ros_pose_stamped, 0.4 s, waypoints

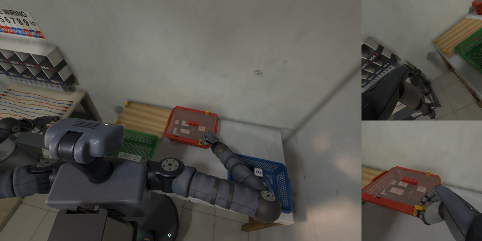R 362 -403 880, 21 44 -87, 94 -33 7, 1, tips 16 36 124, 17 59 126, 7 45 62, -10 43 56, -22 42 51. L 360 411 992, 0 0 -100, -98 20 0, 96, tips 15 12 123, 21 -106 124, 4 -106 125, -13 -107 122, -28 -104 102. Base. Camera -150 -250 1780, 60 -2 -80, -1 -100 2
right_pose: {position: {x: 0.3620, y: -0.4027, z: 0.8803}, orientation: {x: -0.784, y: -0.567, z: -0.222, w: 0.119}}
right_gripper: {position: 0.0005}
right_thumb: {thumb_x: 0.0165, thumb_y: 0.0363, thumb_z: 0.1239}
right_index: {index_x: 0.0174, index_y: 0.0588, index_z: 0.1257}
right_middle: {middle_x: 0.0070, middle_y: 0.0448, middle_z: 0.0625}
right_ring: {ring_x: -0.0099, ring_y: 0.0427, ring_z: 0.0561}
right_little: {little_x: -0.0218, little_y: 0.0418, little_z: 0.0510}
left_pose: {position: {x: 0.3596, y: 0.4112, z: 0.9922}, orientation: {x: 0.631, y: -0.775, z: 0.002, w: 0.001}}
left_gripper: {position: 0.0960}
left_thumb: {thumb_x: 0.0150, thumb_y: 0.0120, thumb_z: 0.1231}
left_index: {index_x: 0.0211, index_y: -0.1057, index_z: 0.1242}
left_middle: {middle_x: 0.0040, middle_y: -0.1062, middle_z: 0.1253}
left_ring: {ring_x: -0.0125, ring_y: -0.1069, ring_z: 0.1215}
left_little: {little_x: -0.0281, little_y: -0.1044, little_z: 0.1022}
base: {forward: 0.0000, left: 0.0000, turn_left: 0.000}

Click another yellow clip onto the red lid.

right_pose: {position: {x: 0.3621, y: -0.4027, z: 0.8728}, orientation: {x: -0.784, y: -0.567, z: -0.222, w: 0.119}}
right_gripper: {position: 0.0000}
right_thumb: {thumb_x: 0.0165, thumb_y: 0.0418, thumb_z: 0.1219}
right_index: {index_x: 0.0175, index_y: 0.0509, index_z: 0.1228}
right_middle: {middle_x: 0.0060, middle_y: 0.0448, middle_z: 0.0635}
right_ring: {ring_x: -0.0100, ring_y: 0.0428, ring_z: 0.0558}
right_little: {little_x: -0.0211, little_y: 0.0410, little_z: 0.0518}
left_pose: {position: {x: 0.3599, y: 0.4114, z: 0.9920}, orientation: {x: 0.631, y: -0.775, z: 0.001, w: 0.001}}
base: {forward: 0.0001, left: -0.0001, turn_left: 0.000}
